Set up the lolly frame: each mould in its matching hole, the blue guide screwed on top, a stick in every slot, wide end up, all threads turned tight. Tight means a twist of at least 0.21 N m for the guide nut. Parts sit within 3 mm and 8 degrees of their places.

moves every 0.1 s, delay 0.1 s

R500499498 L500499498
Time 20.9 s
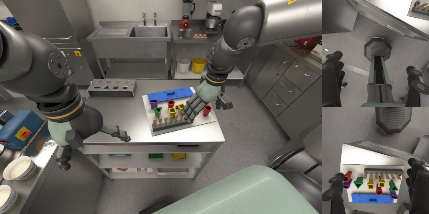C547 R542595335500600501407500464126t500425645i523574647m500574647r477574647e605499302 L459579290501600500593499536126t500576645i523426647m500426647r477426647e393492252 E479547

R500497498 L500497498
R499490499e498491501 L500491498e500492501
R499482499e498482501 L499483499e500483501
R500476498e499477500 L499476499e500478500
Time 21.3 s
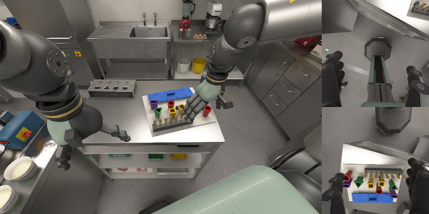C547 R542595335500600501407500464126t500425645i523574647m500574647r477574647e605499301 L459578289501600500593499536126t500576645i523426647m500426647r477426647e393492252 E479547

R500474498e499477499 L499474498e500478499
R499476498e499478500 L500476498e500479500
R499478498e498479501 L500479498e500480501
R500480499e498480502 L499480499e500480501
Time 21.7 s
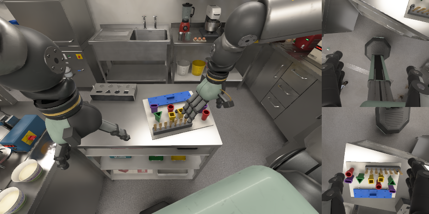C547 R542594335500600501407500464126t500425645i523574647m500574647r477574647e605499301 L459577289501600500593499536126t500576645i523426647m500426647r477426647e393492251 E479547

R500482499e499481503 L499482499e500481502
R500487498e499484505 L500487499e499484504
L500495498
hold
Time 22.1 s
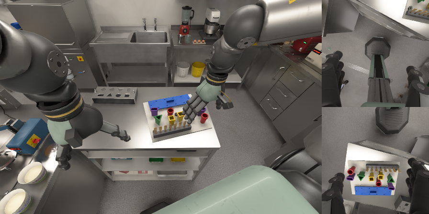C547 R542596335500600501407500464126t500425645i523574647m500574647r477574647e605499302 L459579290501600500593499536126t500576645i523426647m500426647r477426647e393492252 E479547

hold
R499498499
hold
B500500499
B501503494
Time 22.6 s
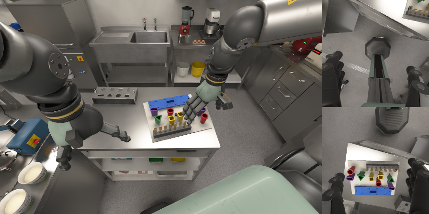C547 R542595335500600501407500464126t500425645i523574647m500574647r477574647e605499302 L459579289501600500593499536126t500576645i523426647m500426647r477426647e393492252 E479547

B503507485
B505511476
B506515467
B508520458
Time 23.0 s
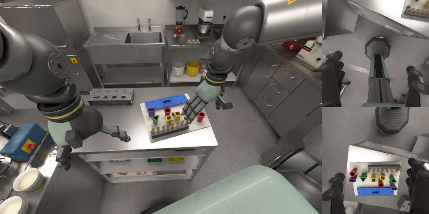C547 R541595335500600501407500464126t500425645i523574647m500574647r477574647e604499303 L459579290501600500593499536126t500576645i523426647m500426647r477426647e393492251 E479547

B510523451
B512526443
B513529437
B514531431
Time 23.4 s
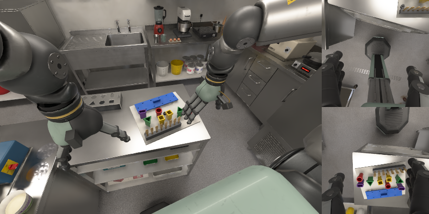C547 R541595335500600501407500464126t500425645i523574647m500574647r477574647e605499305 L459579290501600500593499536126t500576645i523426647m500426647r477426647e394492250 E479547

B515533427
B516535423
B517536420
B518536419
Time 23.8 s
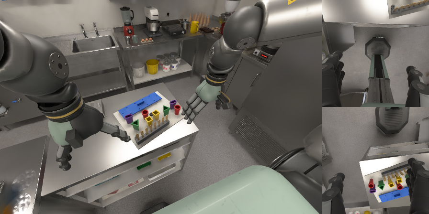C547 R542595335500600501407500464126t500425645i523574647m500574647r477574647e605499302 L459579290501600500593499536126t500576645i523426647m500426647r477426647e393492252 E479547

B518537419
B517536421
B516535422
B516534424
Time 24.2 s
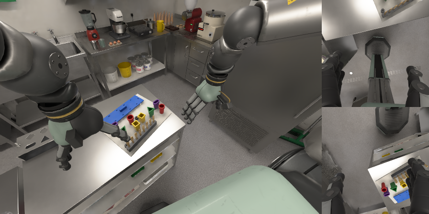C547 R542595335500600501407500464126t500425645i523574647m500574647r477574647e606499302 L459579290501600500593499536126t500576645i523426647m500426647r477426647e394492252 E479547

B515532428
B514530433
B512527441
B511525447
